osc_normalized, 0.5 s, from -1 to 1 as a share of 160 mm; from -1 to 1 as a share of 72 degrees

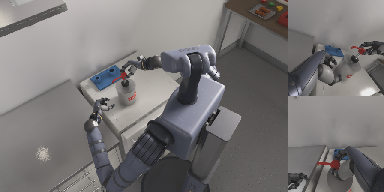R 517 -139 242, 31 67 -67, 91 -41 2, 27, tips 14 27 124, 23 68 125, 4 70 125, -10 43 56, -22 41 51. L 495 25 166, -19 -88 -44, -98 22 -2, 22, tips 15 -21 124, 15 -73 125, 6 -44 74, -10 -41 66, -21 -39 60. Base. Camera -149 509 1220, 39 -48 -79, -80 -60 -3

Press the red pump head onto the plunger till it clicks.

[0.003, 0.000, -0.101, 0.000, 0.000, 0.000, 0.76, 0.000, 0.000, 0.000, 0.000, 0.000, 0.000, 0.000, 0.000, 0.000, 0.000, 0.000, 0.000, 0.000, 0.000, 0.000, 0.000, 0.000, 0.000, 0.000, 0.000, 0.000, 0.54, 0.000, 0.000, 0.000, 0.000, 0.000, 0.000, 0.000, 0.000, 0.000, 0.000, 0.000, 0.000, 0.000, 0.000, 0.000, 0.000, 0.000, 0.000]
